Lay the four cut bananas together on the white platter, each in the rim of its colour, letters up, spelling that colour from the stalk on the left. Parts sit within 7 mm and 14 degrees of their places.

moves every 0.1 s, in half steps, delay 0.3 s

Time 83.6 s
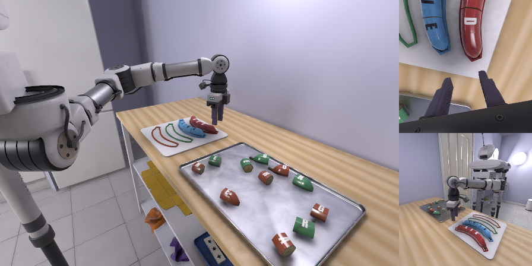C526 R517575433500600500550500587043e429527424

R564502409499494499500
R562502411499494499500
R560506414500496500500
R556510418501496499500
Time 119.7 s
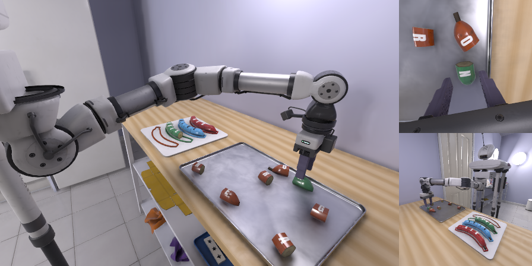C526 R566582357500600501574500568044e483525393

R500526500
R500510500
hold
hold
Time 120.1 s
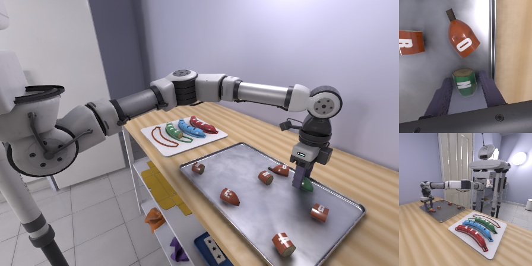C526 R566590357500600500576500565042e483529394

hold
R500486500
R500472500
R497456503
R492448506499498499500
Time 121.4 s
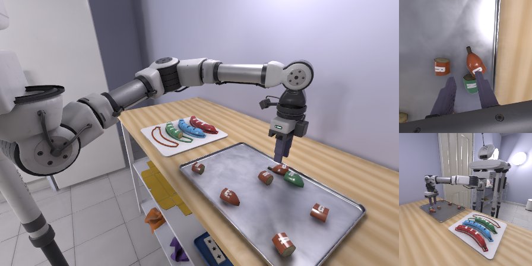C526 R550575371501600500572499569032e466520407

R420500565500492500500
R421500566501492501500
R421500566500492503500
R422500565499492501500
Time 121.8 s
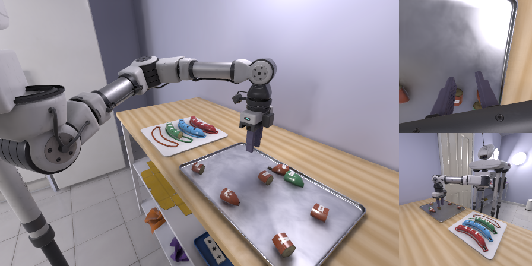C526 R533575385501600500568499574032e448520417

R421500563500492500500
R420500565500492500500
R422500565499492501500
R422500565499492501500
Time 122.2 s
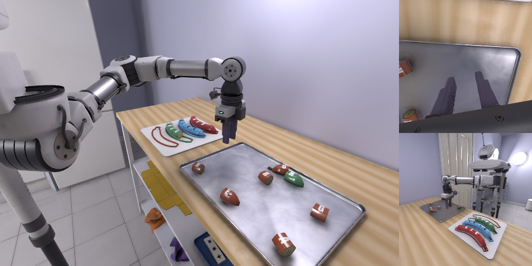C526 R516575399501600500563499577032e428520423

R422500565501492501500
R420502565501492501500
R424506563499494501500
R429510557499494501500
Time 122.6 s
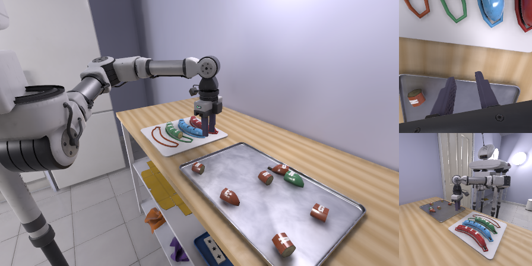C526 R499575413501600500558500581032e409521424

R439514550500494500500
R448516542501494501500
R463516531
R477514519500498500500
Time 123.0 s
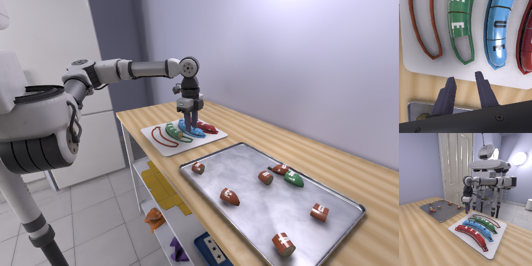C526 R484577425500600500554500584032e393523422

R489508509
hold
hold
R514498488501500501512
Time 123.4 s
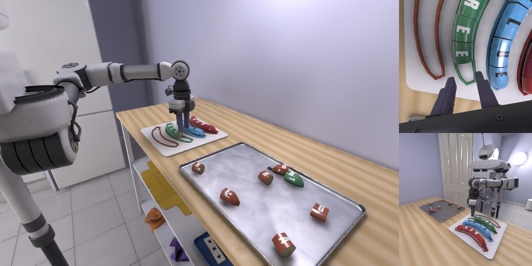C526 R478580430500600500553500585032e388525420

R530496476501502501500
R550494459
R568492446500504500500
R579490437500506500500
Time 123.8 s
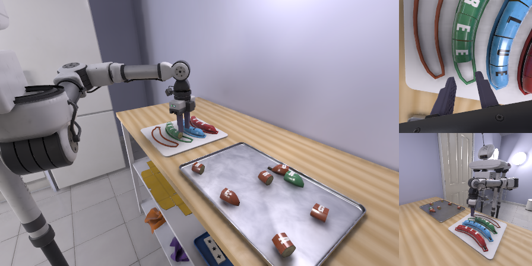C526 R481579427500600500553500585032e391524421

R582492434500506500500
R583494432500506500500
R583494432500506500500
R583496432499506499500
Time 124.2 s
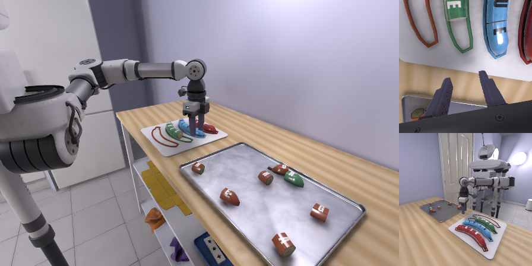C526 R497577415499600501556500583044e407522424

R583498432499506499500
R582500434500506500500
R583500432501506499500
R583502432501506499500
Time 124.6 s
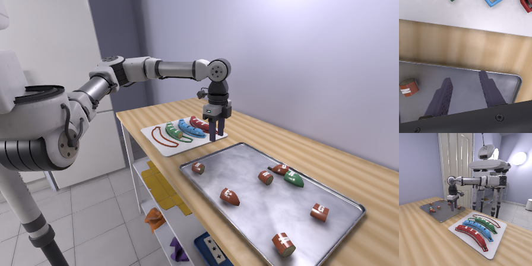C526 R515576400499600500560500580044e427520423

R582504434500506500500
R582508434499506499500
R583510432499506499500
R583510432501506499500
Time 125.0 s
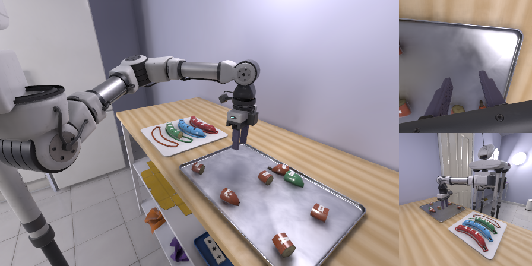C526 R532577386499600501563500577044e448520417

R582510434501506499500
R574510440
R564510450499504499500
R548508462499504499500
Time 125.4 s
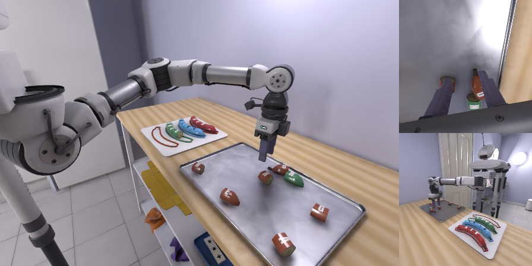C526 R550579371499600500567500574044e467522407

R530506476
R515502489501502499500
hold
hold
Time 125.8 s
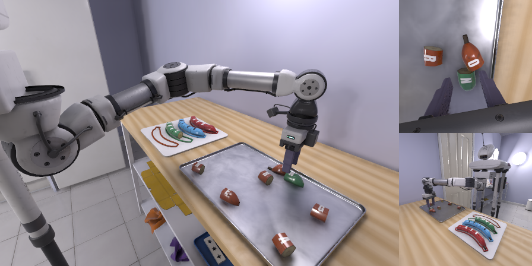C526 R561581362499600500568501573044e478524399

hold
R501518499500508500500
R504538496500514500500
R503548497500512500500
R501542499500506500488
